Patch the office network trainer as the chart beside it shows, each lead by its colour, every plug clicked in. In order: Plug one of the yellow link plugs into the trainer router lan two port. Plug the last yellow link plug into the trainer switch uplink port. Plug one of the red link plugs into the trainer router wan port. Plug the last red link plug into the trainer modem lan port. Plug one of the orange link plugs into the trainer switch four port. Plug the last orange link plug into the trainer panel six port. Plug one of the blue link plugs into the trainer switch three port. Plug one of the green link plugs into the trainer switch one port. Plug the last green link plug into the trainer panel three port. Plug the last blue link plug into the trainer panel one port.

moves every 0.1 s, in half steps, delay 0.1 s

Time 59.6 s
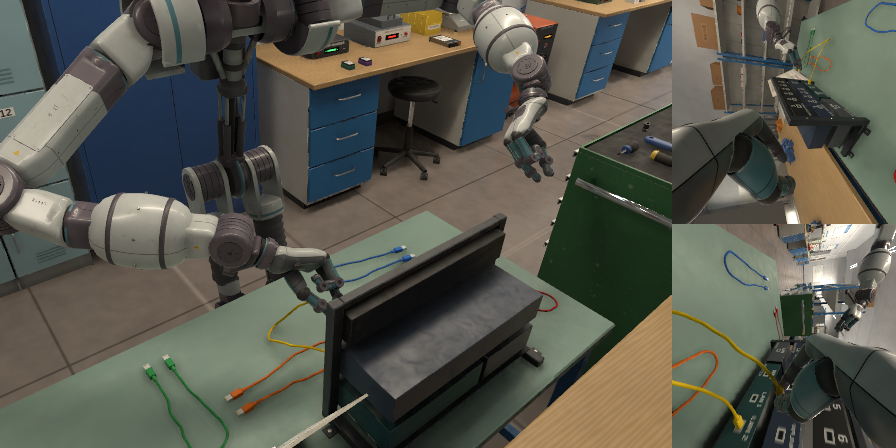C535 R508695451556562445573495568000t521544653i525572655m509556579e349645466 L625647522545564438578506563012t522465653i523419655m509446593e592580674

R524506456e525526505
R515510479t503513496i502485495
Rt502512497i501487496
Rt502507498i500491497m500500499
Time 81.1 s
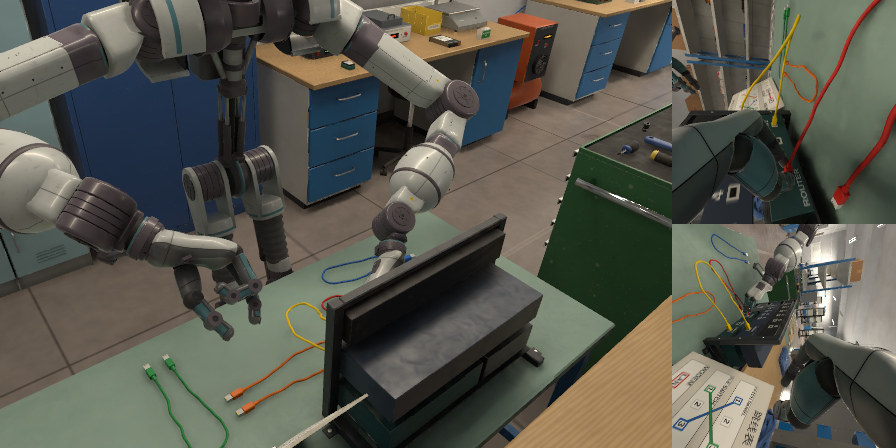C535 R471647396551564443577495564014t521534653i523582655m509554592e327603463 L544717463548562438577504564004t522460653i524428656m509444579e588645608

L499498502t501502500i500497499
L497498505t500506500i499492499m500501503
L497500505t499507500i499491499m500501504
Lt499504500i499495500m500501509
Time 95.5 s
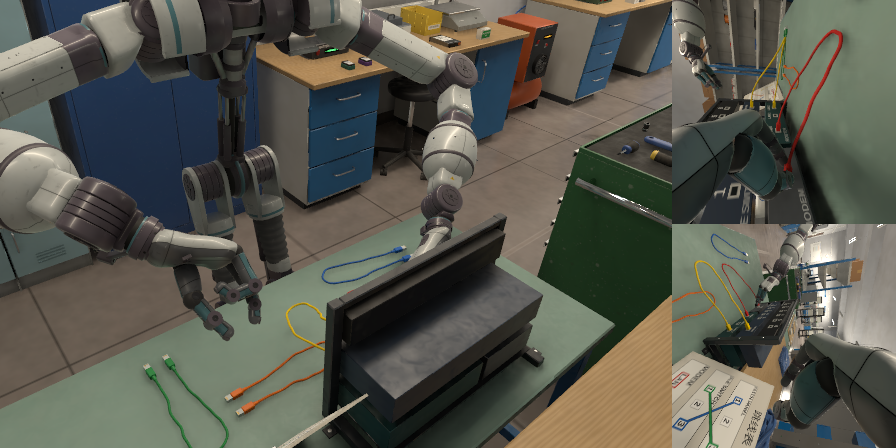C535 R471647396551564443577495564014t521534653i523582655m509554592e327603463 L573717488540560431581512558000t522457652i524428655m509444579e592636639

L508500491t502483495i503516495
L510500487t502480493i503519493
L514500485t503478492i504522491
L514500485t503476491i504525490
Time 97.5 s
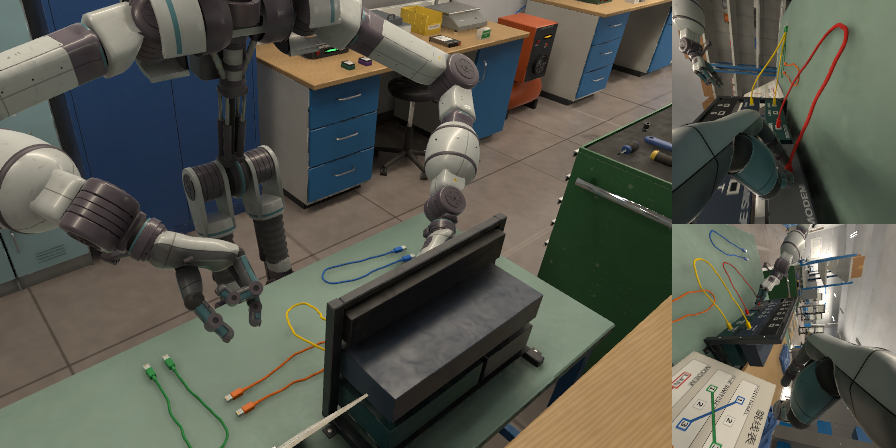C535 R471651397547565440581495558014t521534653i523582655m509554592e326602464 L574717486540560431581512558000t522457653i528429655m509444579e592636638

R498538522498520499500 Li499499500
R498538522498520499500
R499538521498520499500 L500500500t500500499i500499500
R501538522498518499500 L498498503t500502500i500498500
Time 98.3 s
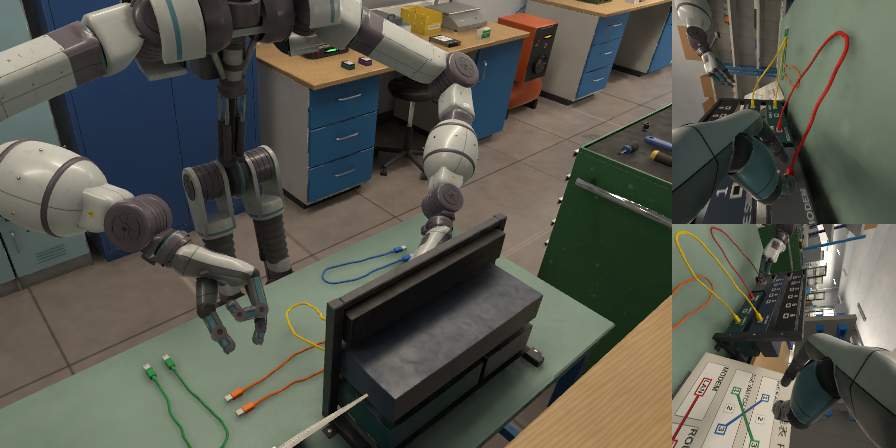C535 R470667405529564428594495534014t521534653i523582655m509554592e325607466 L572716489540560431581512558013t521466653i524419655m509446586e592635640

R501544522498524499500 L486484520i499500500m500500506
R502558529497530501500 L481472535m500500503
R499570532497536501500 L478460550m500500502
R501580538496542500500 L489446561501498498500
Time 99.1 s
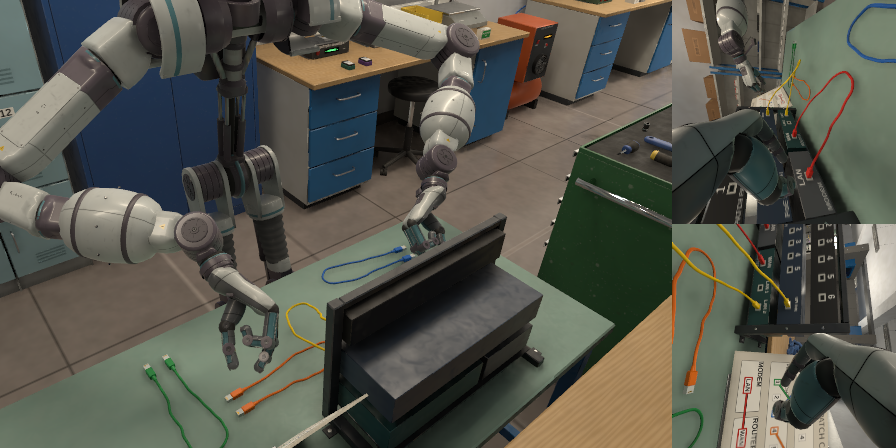C535 R468698418488561422598494481014t521534653i523582655m509554593e336653481 L572695509542561433580510559012t521465653i523419655m509446592e594615661

R502574529496538502500 L543446537503500499500
R503566523496534502500 L541452529503500499500
R503560518498528503500 L536458521
R504548514498522503500 L532466517
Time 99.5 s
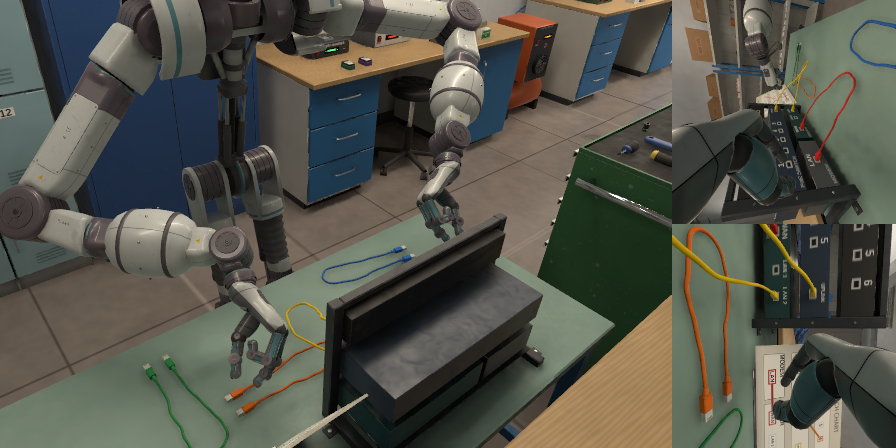C535 R467712423469560426590494458014t521534653i523582655m509554593e347672493 L580685516542562434580509560012t521465653i523419655m509446593e595601667

R503538511498518503500 L530470513
R502536508499516502500 L530472513503498499500
R503536506499516502500 L526472511
R501534505499512502500 L527472509
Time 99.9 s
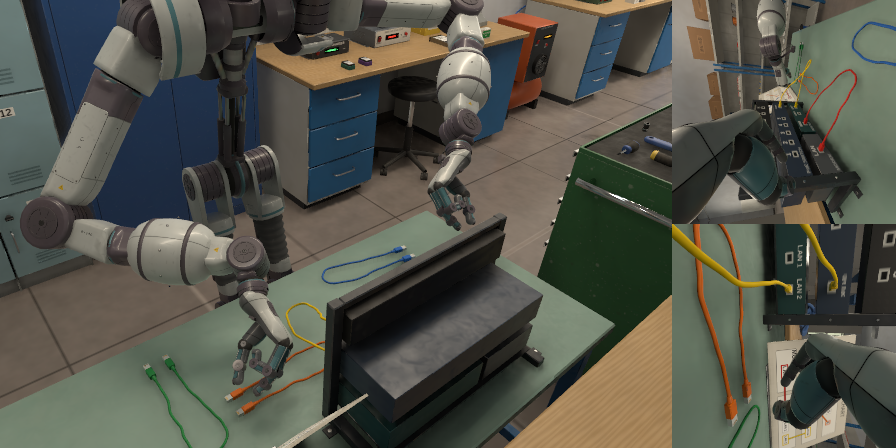C535 R467720425460559430585495447014t521534653i523582655m509554593e355680499 L586678519543562435579509560012t521465653i523419655m509446593e595592669

R501526503 L528474507
R500518500500502500500e508514518 L529474506
R500516500e505512519 L529474506
R499518502 L531474507503498499500
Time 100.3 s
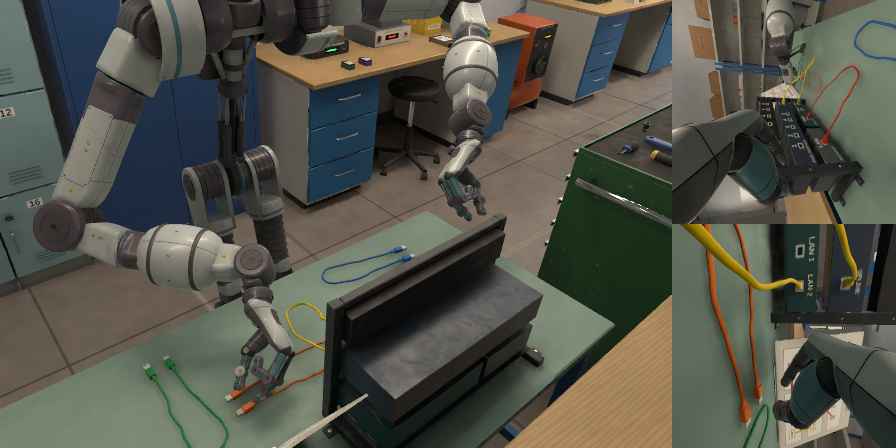C535 R467725426457559431583495444014t521534653i523582655m509554593e357683503 L592673521543562435579509560012t521465653i523419655m509446593e595584669

R500514500 L534470506e498466503
L540466503e497470505
L546464504e495478509
L553456501503498499500e494480510
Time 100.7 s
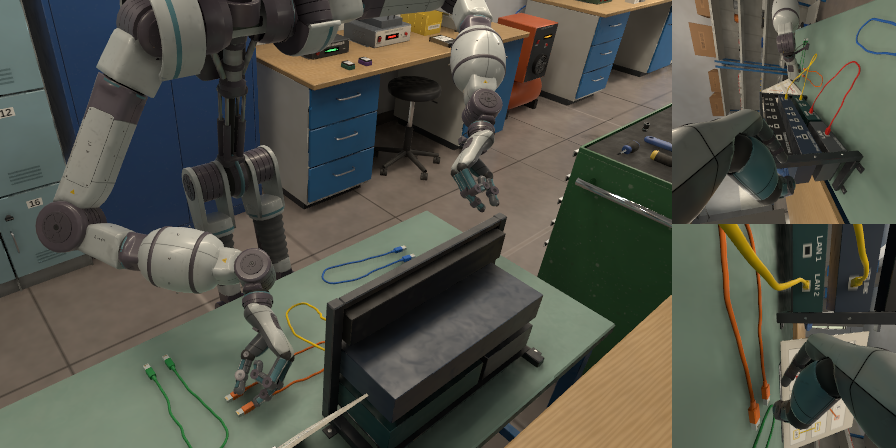C535 R467727426457559431583495444014t521534653i523582655m509554593e357684503 L601665522544562435579508561012t521465653i523419655m509446593e594578671

L563454503e495484509
L576444501503498499500e495488509
L582440500503498499500e496496507
L578440498503496499500e498504503
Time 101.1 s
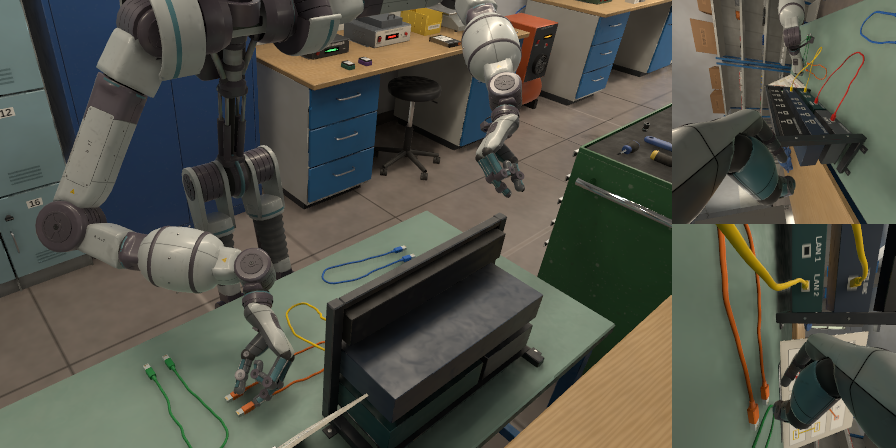C535 R467727426457559431583495444014t521534653i523582655m509554593e357684503 L615654522545564437578506562012t521465653i523419655m509446593e593576673

L564454498e500506500
L545470499e501508498
L523480500e500504500
L507492500
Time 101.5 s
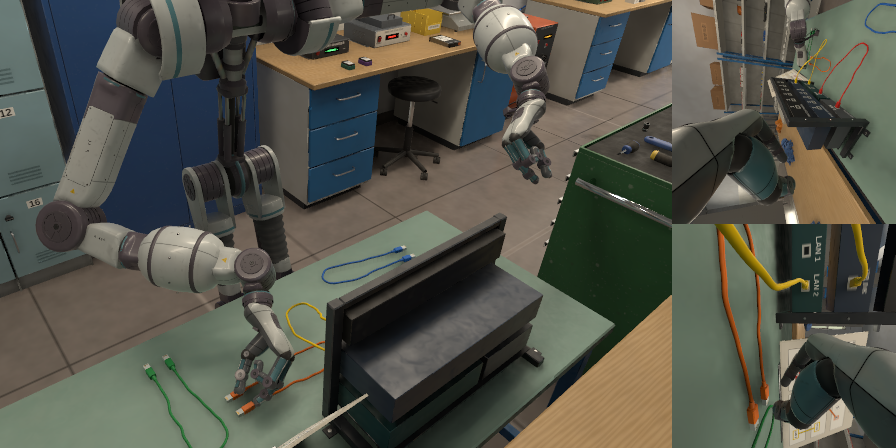C535 R467726425457559431583495444014t521534653i523582655m509554593e357683503 L625647522545564438578506563012t521465653i523419655m509446593e592577673

hold
hold
hold
hold
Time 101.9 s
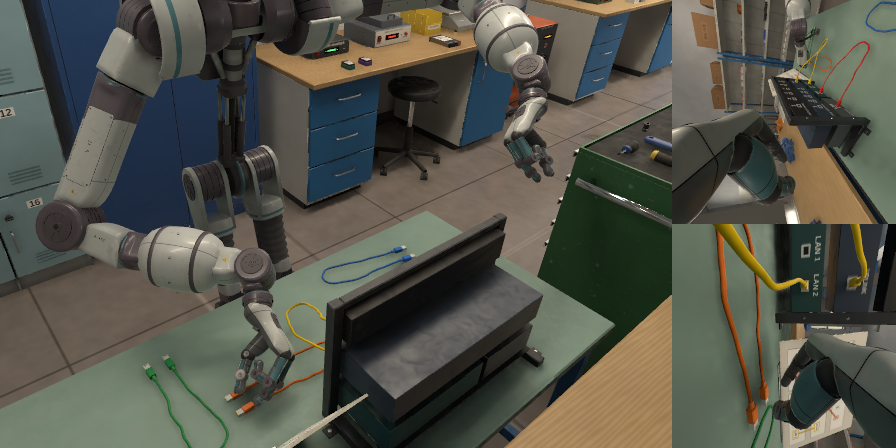C535 R467727426457559431583495444014t521534653i523582655m509554593e357684503 L625647522546564438577506563012t521465653i523419655m509446593e593577673

R503514499
R503528499
R503534499
R503530499
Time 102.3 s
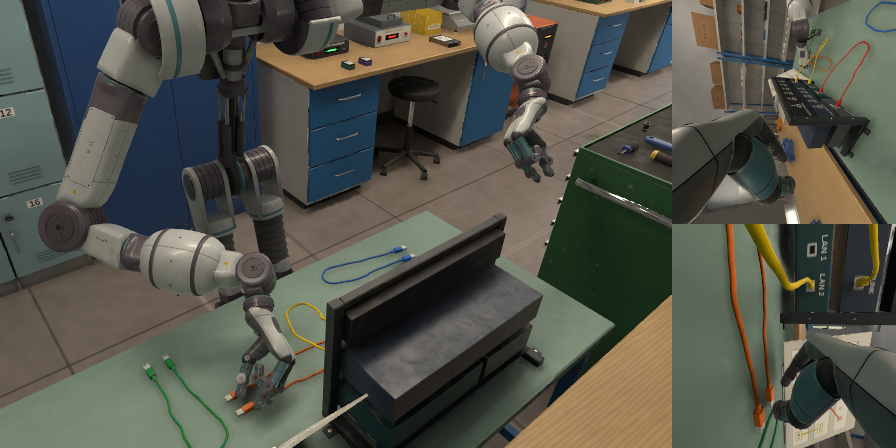C535 R468731425457559431583495444014t521534653i523582655m509554593e358685505 L625647522546564438577506563012t521465653i523419655m509446593e593577673

R500522500
R500516500
hold
hold
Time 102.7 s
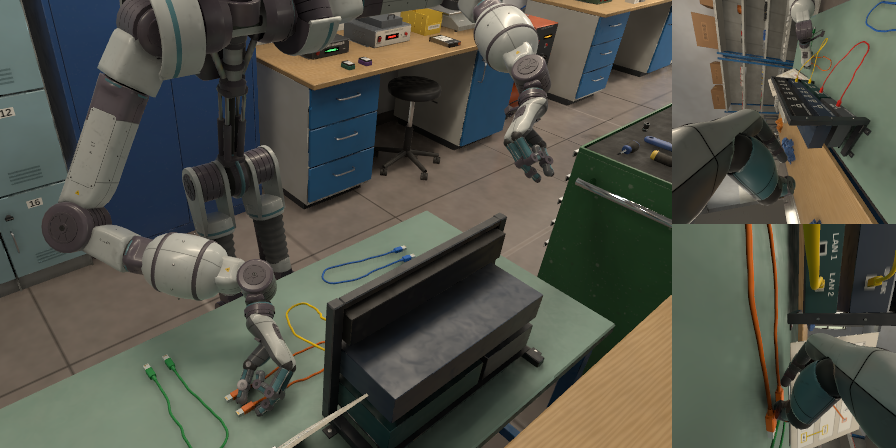C535 R468734425457559431583495444013t519535653i523582655m509554593e359686506 L625647522546564438577506563012t521465653i523419655m509446593e593577673

Rt503500501
hold
Ri500498500
Rt502503500i500495500
Rt501505500i500494500
Ri501494500
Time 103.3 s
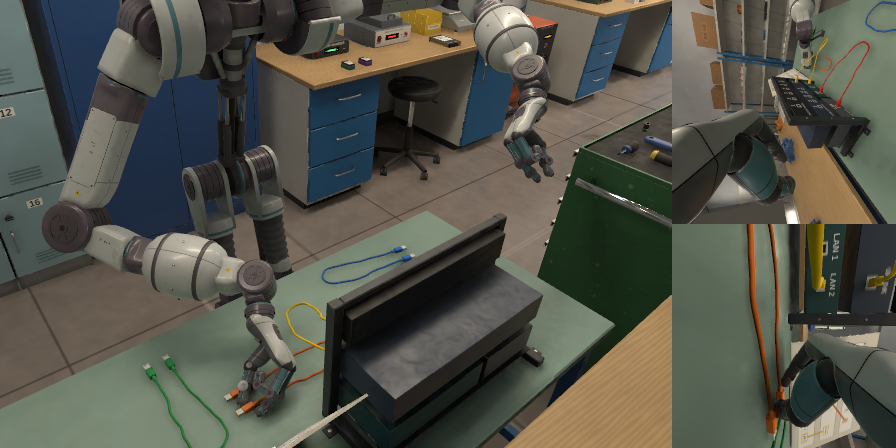C535 R468734425457559431583495444010t520537653i523580655m509554593e359686506 L625647522546564438577506563012t521465653i523419655m509446593e593577673

Rt501505500i501493500
Rt501505500i501493500
R497504501500500500500t501505500i501492499
R497504501t501500500i501492499
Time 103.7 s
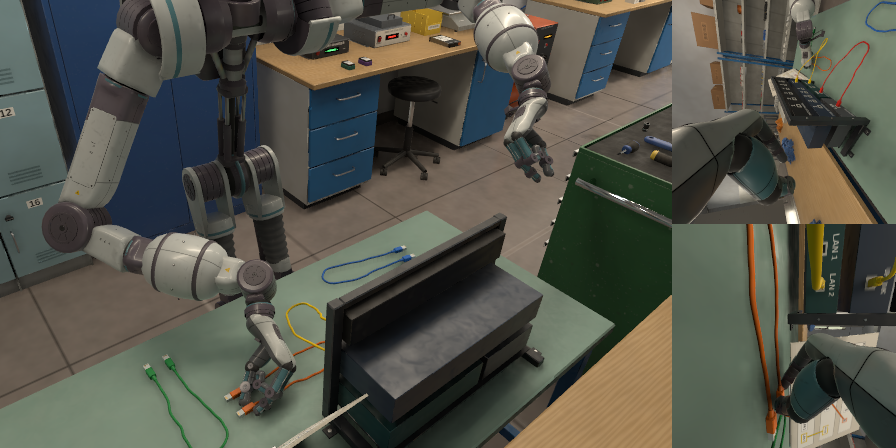C535 R468734425458559431583495444003t521542654i523575656m509554593e359686506 L625647522546564438577506563012t521465653i523419655m509446593e593577673

Rt501505498i502490497m500500499
Rt502511496i503485495m500500496
Rt502517494i503482493
Rt502516495i503483494m500500496
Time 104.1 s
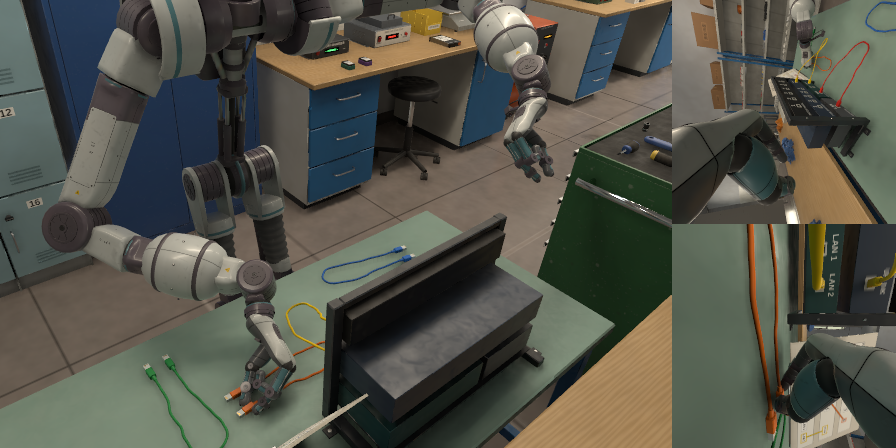C535 R468734425458558431583494445000t521543653i524573656m509554590e359686506 L625647522546564438577506563012t521465653i523419655m509446593e593577673

Rm500500496
Rm500500496
Rm500500496
R497502501
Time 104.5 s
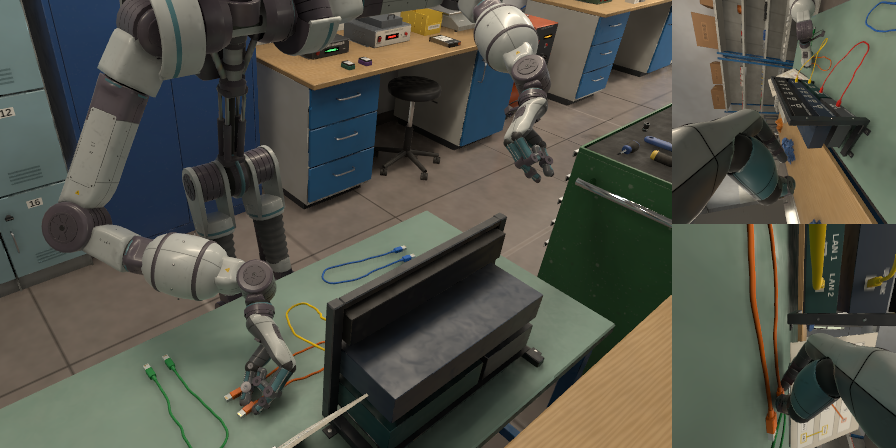C535 R468734425458558431583494445000t520544653i524572655m509554585e359686506 L625647522546564438577506563012t521465653i523419655m509446593e593577673

R496488502m500500496
R492474509502498501500
R481466533500492500500t503513496i502486495m500500497
R465470559501484498500t503508498i501491497m500501497e428466504
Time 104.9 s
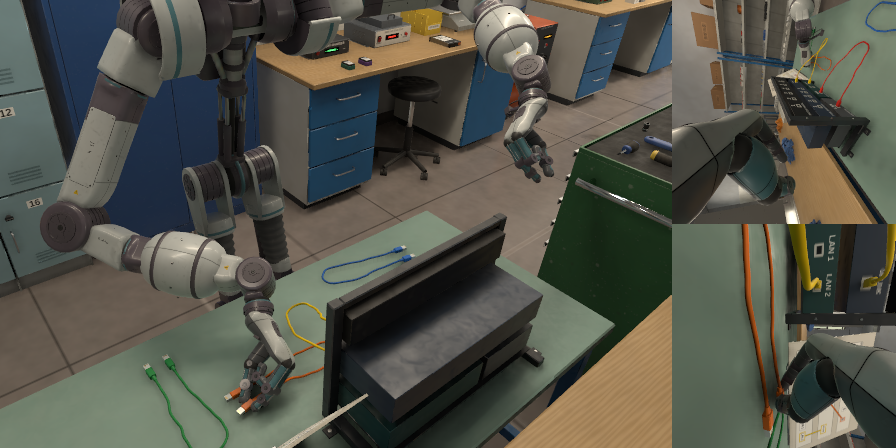C535 R467731427458559431584495445000t520543653i524572655m509554581e355684506 L625647522546564438577506563012t521465653i523419655m509446593e592577673

R450480580501478498500e405452507 L499500502
R445488588501476498500t503510497i501490497m500502499e400444513
R452492597498474499500t503512497i502489497e408444518
R463490599498474499500t503513496i502487496e421446516
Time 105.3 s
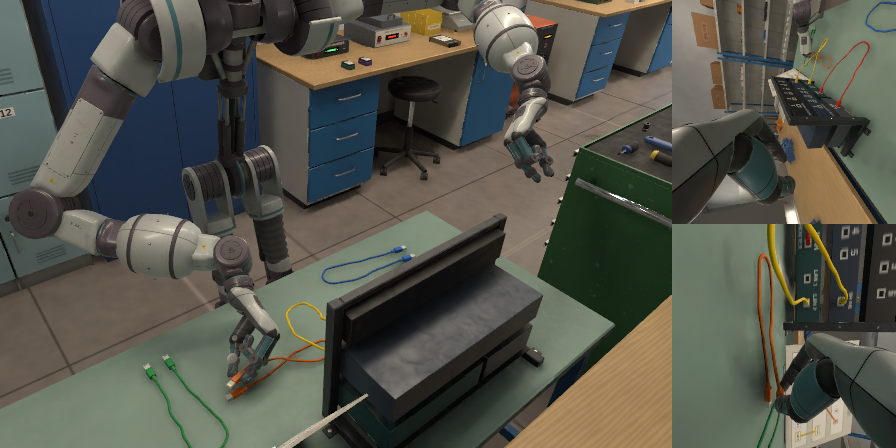C535 R458727443471559425591494459001t521543653i524572655m509556579e335673508 L625646522546564438578506563012t521465653i523419655m509446593e592577674

R482486601500474500500t503515495i502486495
R504478600501474498500t503516495i502484494
R522472597501474498500
R537468591501474498500
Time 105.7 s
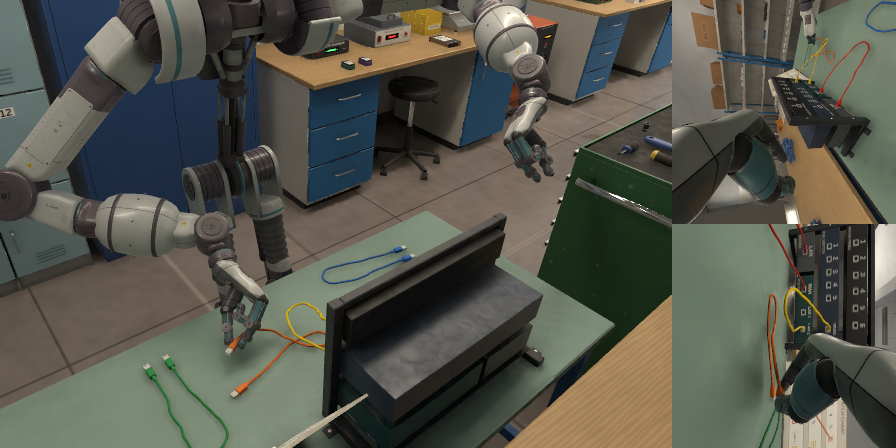C535 R456723464486559421597493478001t521543653i524571655m509556579e326666511 L625647522546564438577506563012t521465653i523419655m509446593e593577673

R549464582500474500500e506504497
R556462578501474498500e517510491
R564462568503474499500
R570462562503474499500
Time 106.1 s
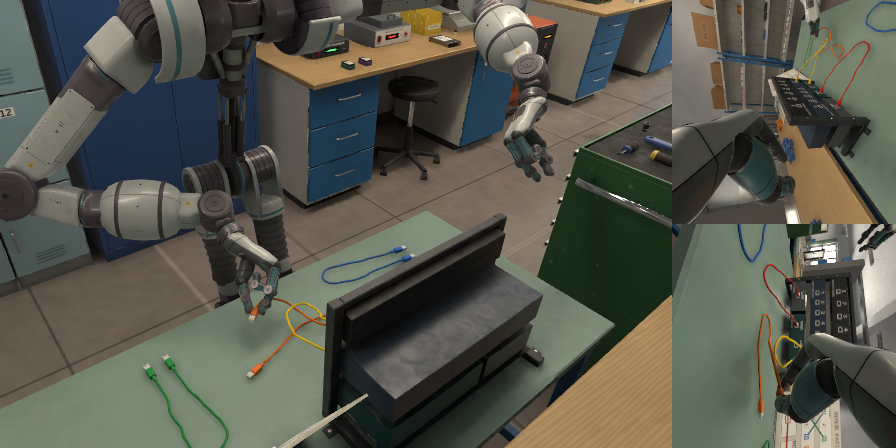C535 R467716481502560420600492496001t521543653i524571655m509556579e329669511 L625646522546564438577506563012t521465653i523419655m509446593e593577673

R580458550501472498500
R583460540501472498500
R590462525501474498500e564522454
R593464511504474498500e571516442
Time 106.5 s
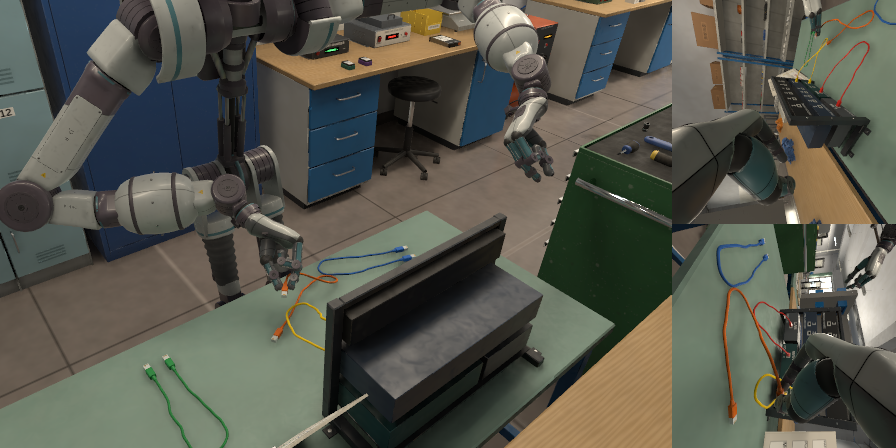C535 R484707491517560422599492515001t520543653i524571655m509556579e340675505 L625647522546564438577506563012t521465653i523419655m509446593e593577673

R597466497504472498500
R597470485503472499500
R596470471501472498500
R593472464503472499500
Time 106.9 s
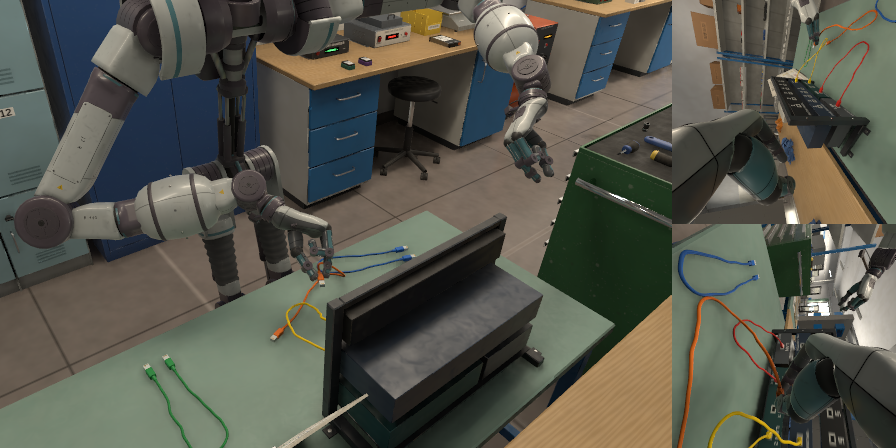C535 R505700491531560427594491533001t520543653i524571655m509556579e355676492 L625647522546564438577506563012t521465653i523419655m509446593e593577673

R592476459504472498500
R594478456504472498500
R592482450503472499500
R591486445503474499500t505516495i503485495
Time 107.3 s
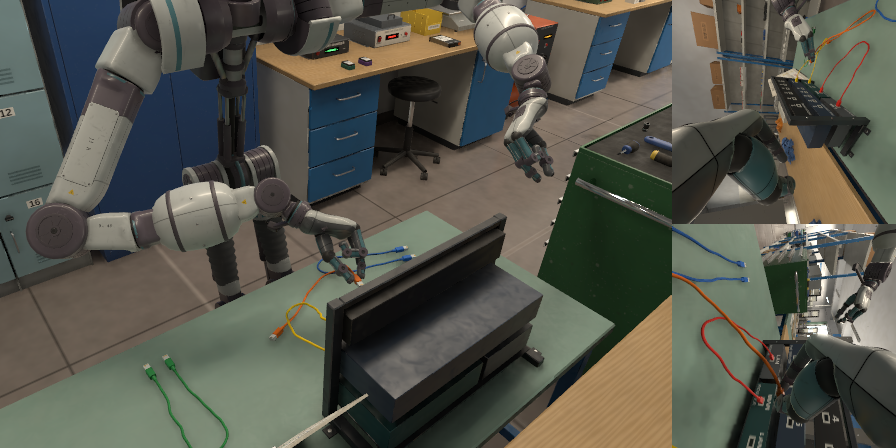C535 R525696483545561435586490550001t520543653i524571655m509556579e370669475 L625647522546564438577506563012t521465653i523419655m509446593e593577673

R580494440503478499500
R567502442503482499500
R547506451503488499500
R530506464
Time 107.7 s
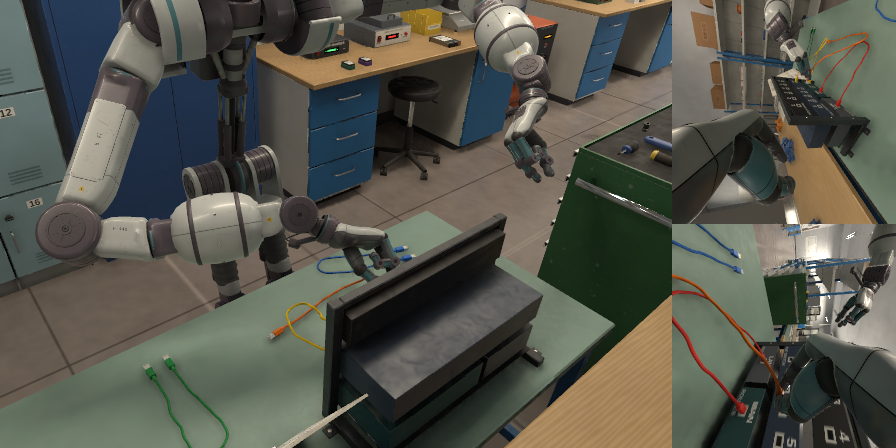C535 R541695472554561442578489562001t521543653i525571655m509556579e381660463 L626647522546564438577506563012t521465653i523419655m509446593e593577673

R514504480
Rt504514496i501488496
Rt503510498i500492498m500500499
Rt503508498i500494498
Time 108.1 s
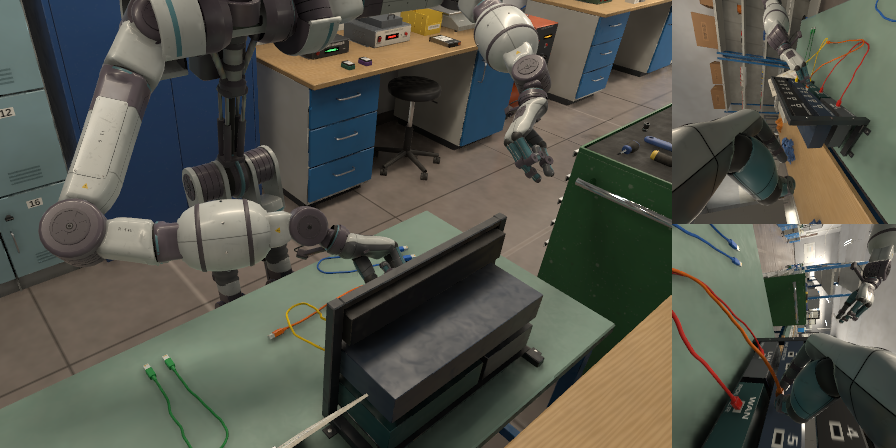C535 R543696469555561443577489563001t521543653i525572655m509556579e383658462 L625647522546564438577506563012t521465653i523419655m509446593e593577673

hold
hold
R502500497500498500500m500500501
R502498497500494500500
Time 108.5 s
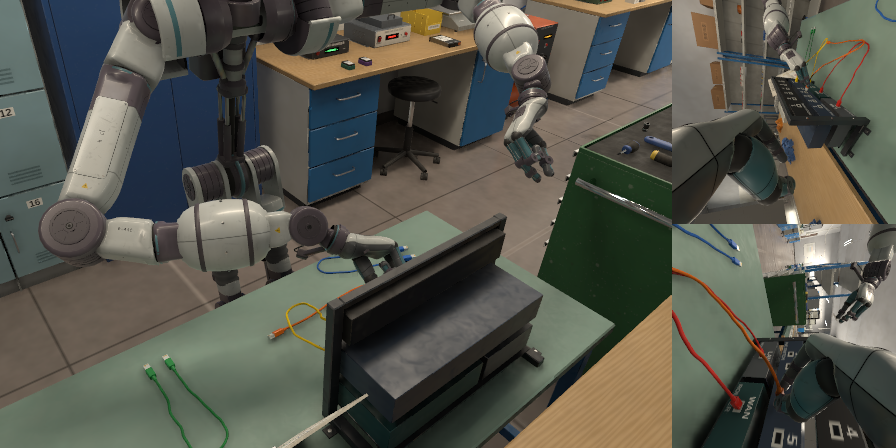C535 R543696469555561443577489563002t522543653i524573655m509556578e383658461 L625647522546564438577506563012t521465653i523419655m509446593e593577673

R503498495500494500500
R502500497502494501500
R504500498502492501500
R505498496500492500500t502509498i501492498
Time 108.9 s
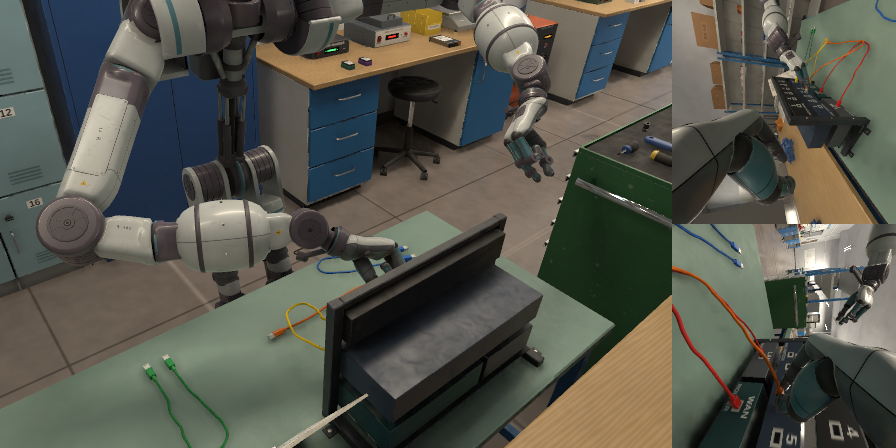C535 R544695468557562446574489566002t522543653i524573655m509556579e383654458 L625647522546564438577506563012t521465653i523419655m509446593e593577673

R505500496t502508498
R505500496
R506500494
R506500494
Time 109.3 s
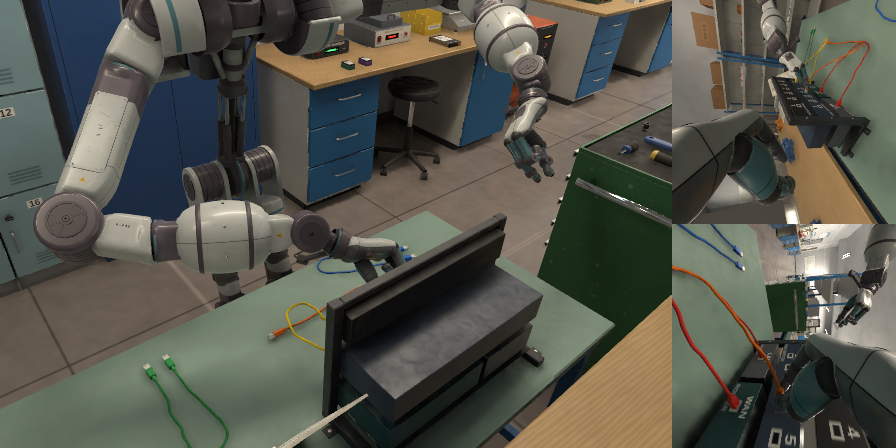C535 R545695467559561448572489568002t522543653i524573656m509556579e384652456 L625647522546564438577506563012t521465653i523419655m509446593e593577673

hold
Rt501509497
Rt501510497i501490497
Rt502512496i502488496
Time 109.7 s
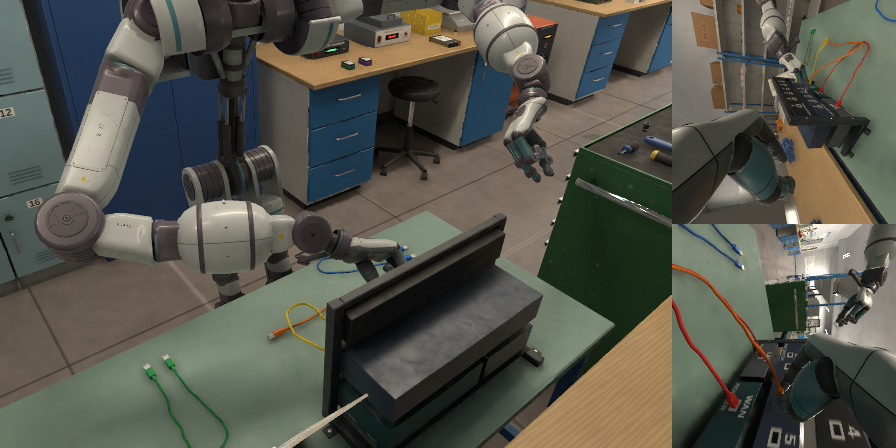C535 R546695467559562448572489568002t522543653i524573656m509556579e385652456 L625647522546564438577506563012t521465653i523419655m509446593e593577673

R502500497t502516495i502485495m500499500
Rt503524491i504477491m500499501
R503500495t503529488i505472488
R506500494t504529488m499500500
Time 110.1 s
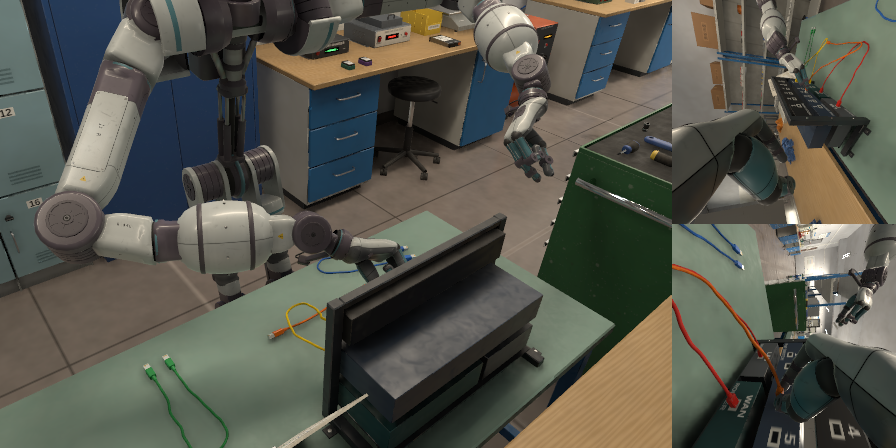C535 R546695466559562448572489568000t522544653i524572655m509555579e385651456 L625647522546564438577506563012t521465653i523419655m509446593e593577673

R507500492i505471488m500500499
R508502491
R511502486
R514502485
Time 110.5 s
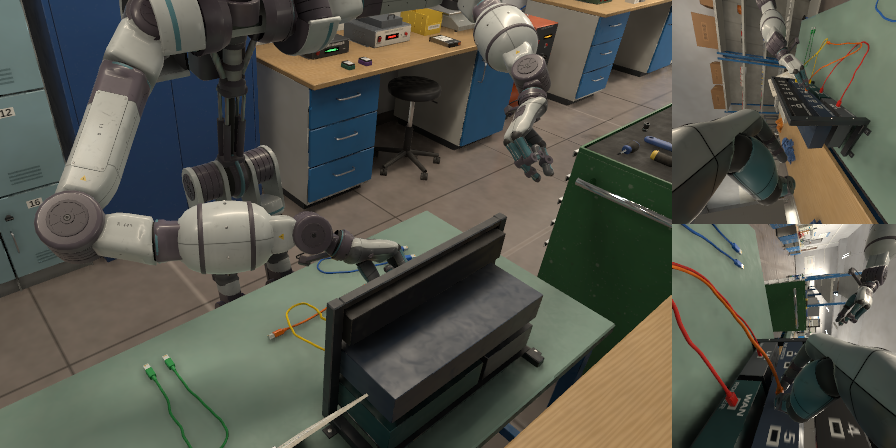C535 R547695465559562448572489568000t522545652i524572655m509555579e386651456 L625647522546564438577506563012t521465653i523419655m509446593e592577673

R513500482
R514500480
R517502480t502527490i505469487
R517502480
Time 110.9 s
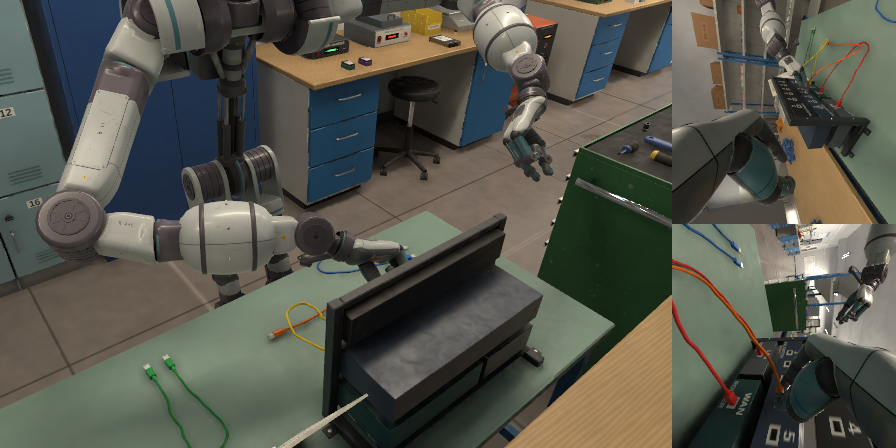C535 R547695465559562448572489568000t523545652i524572655m509555579e387650455 L625646523546564438577506563012t521465653i523419655m509446593e592577673

hold
hold
hold
R516506477
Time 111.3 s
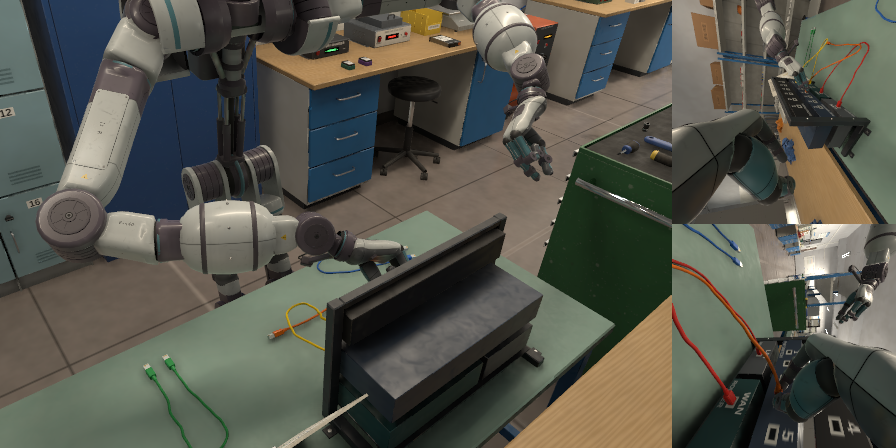C535 R547695465559562448572489568000t525544653i527572656m509555579e387650455 L625646523546564438577506563012t521465653i523419655m509446593e592577673

R519506476
R517504480
R516504481
hold
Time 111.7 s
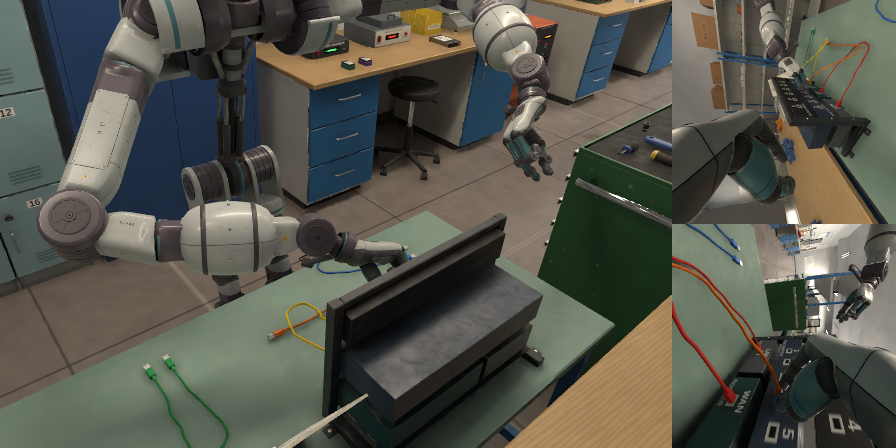C535 R548695464559562448572489568000t524544653i527571656m509555579e387650454 L625646523546564438577506563012t521465653i523419655m509446593e593577673

hold
R510504487
R506504494
R500504500
R498502503
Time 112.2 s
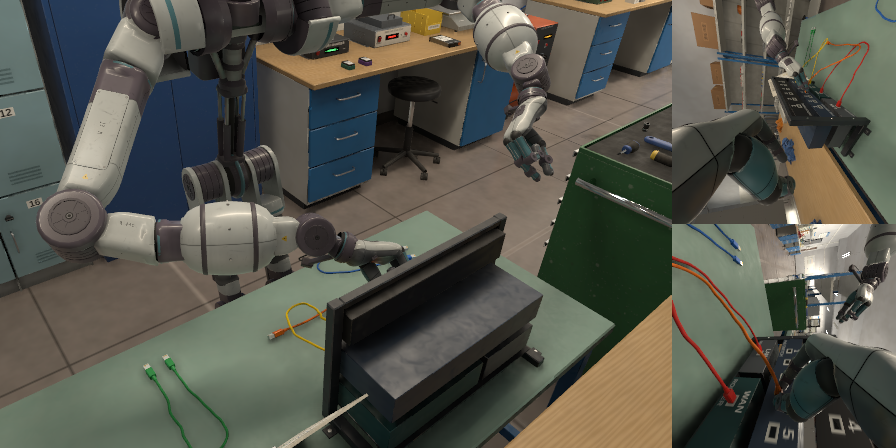C535 R547695464559562448572489568000t523544653i527571656m509555579e387650455 L625647522546564438577506563012t521465653i523419655m509446593e593577673

R498502503
hold
hold
hold
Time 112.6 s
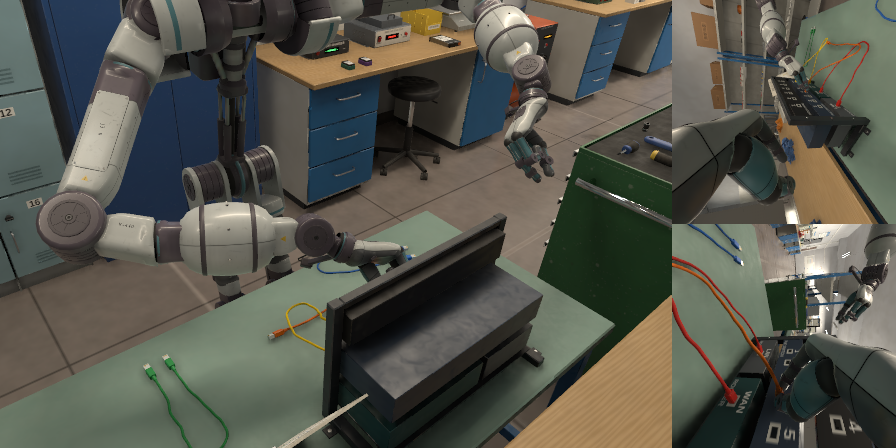C535 R547695464559561447572489568000t522544653i526571656m509555579e386651455 L625647522546564438577506563012t521465653i523419655m509446593e593577673

Rt503521492i502477490
R500498500t501507498i500492497
Rt500499500i501500500
R499496502i501501500
R490490513t500499500i501500500
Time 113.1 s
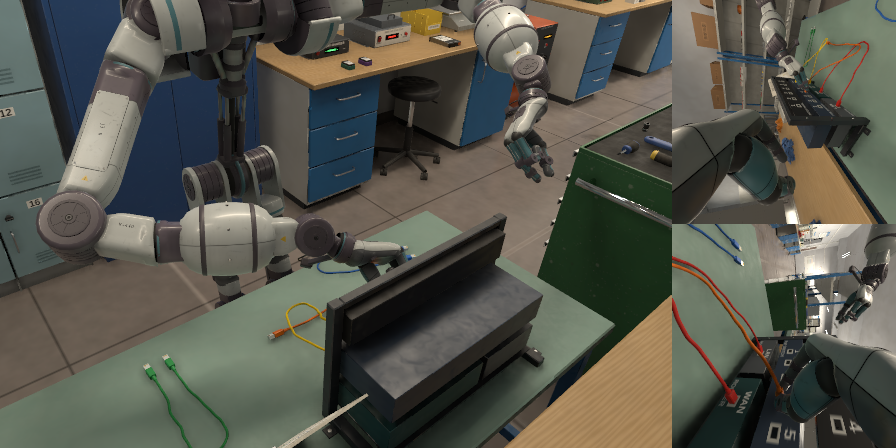C535 R547695464559562448572489568002t522542653i526573656m509555579e386651455 L625647522546564438577506563012t521465653i523419655m509446593e593577673

R476482528500502500500i500501500
R458474543500508500500t500498500i500503500
R443476550500518500500t500494500i499507500m500499504e455542541
R432480544497532501500t500492500i498508499m500499508e452560558
